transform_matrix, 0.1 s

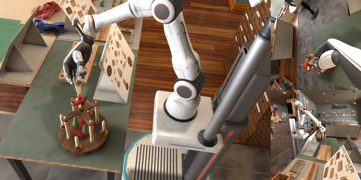R 557 43 273, -36 90 -23, 74 13 -66, 0, tips 23 58 176, 31 81 177, 5 76 175, -14 57 94, -30 56 85. Base. Camera 286 770 1059, 1 -68 -74, -99 -10 9
matrix: 0.567 0.741 -0.360 0.557 0.410 0.125 0.904 0.043 0.715 -0.660 -0.232 0.273; gripper: 0.000; thumb: 0.023 0.058 0.176; index: 0.031 0.081 0.177; middle: 0.005 0.076 0.175; ring: -0.014 0.057 0.094; little: -0.030 0.056 0.085
base: 0.000 0.000 0.000

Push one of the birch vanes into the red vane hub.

matrix: 0.558 0.749 -0.358 0.556 0.422 0.115 0.899 0.043 0.714 -0.653 -0.252 0.275; thumb: 0.023 0.063 0.175; index: 0.030 0.078 0.177; middle: 0.005 0.073 0.174; little: -0.030 0.056 0.084
